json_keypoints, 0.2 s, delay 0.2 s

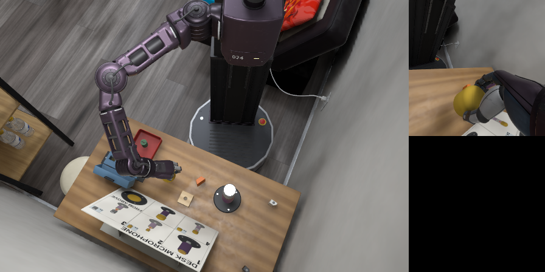R 459 -255 961, 1 -1 -100, -25 97 -1, 51, tips 13 8 105, 20 72 105, 6 72 105, -8 34 52, -18 34 47. Base. Camera 751 -81 2092, -36 -4 -93, -7 100 -2
{"arm": {"points": [457.8, -253.7, 1081.1, 467.8, -289.0, 961.4, 450.4, -220.1, 960.7], "thumb": [12.8, 8.3, 104.5], "index": [20.0, 71.7, 105.3], "middle": [5.5, 72.3, 105.2], "ring": [-8.4, 34.4, 51.5], "little": [-17.8, 33.7, 46.8]}, "base": [0.0, 0.0, 0.000]}

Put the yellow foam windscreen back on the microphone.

{"arm": {"points": [476.3, -175.1, 1150.8, 485.3, -209.1, 1030.9, 467.7, -142.0, 1030.7], "thumb": [11.8, 9.3, 104.5], "index": [20.0, 70.5, 105.3], "middle": [5.6, 72.2, 105.2], "ring": [-8.5, 34.5, 53.4], "little": [-17.7, 33.6, 47.9]}, "base": [0.0, -0.1, -0.001]}
